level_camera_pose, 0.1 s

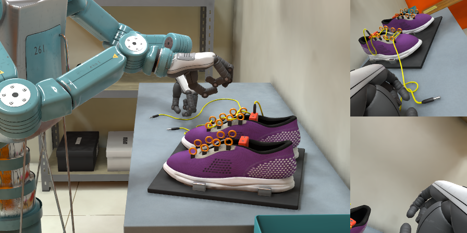R 109 351 1273, 60 79 13, 79 -57 -20, 4, tips 17 33 107, 18 61 108, 6 43 74. L 21 522 1613, -17 98 -12, -55 0 83, 7, tips 17 -31 106, 18 -63 107, 6 -44 74. Base. Camera 555, 0 31 95, 100 -1 0
R527588568560579513579443480004t500500500i500500500m500500500 L505631653483598488445500583007t500500500i500500500m500500500 B500500500

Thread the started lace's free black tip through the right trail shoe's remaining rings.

R527588568560579513579443480005
